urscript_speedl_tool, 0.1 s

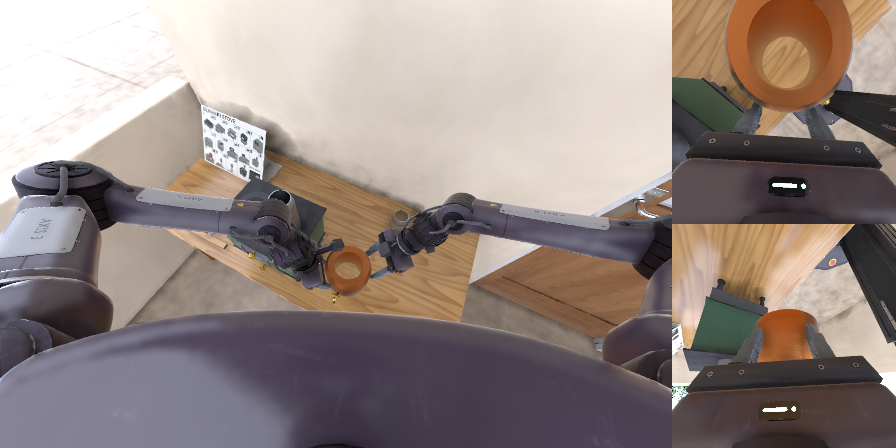R 105 633 228, -55 83 -11, 20 0 -98, 61. L -34 630 199, 28 96 5, 19 -1 -98, 61. Base. Camera 954, 0 87 50, 100 0 0

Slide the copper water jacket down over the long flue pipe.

speedl(in_tool([-0.150, -0.025, -0.174, 0.00, 0.00, 0.00]), a=5) # right
rq_move(116) # right
speedl(in_tool([0.058, -0.020, -0.217, 0.00, 0.00, 0.00]), a=5) # left
rq_move(116) # left
set_base([0.000, 0.000, 0.00])
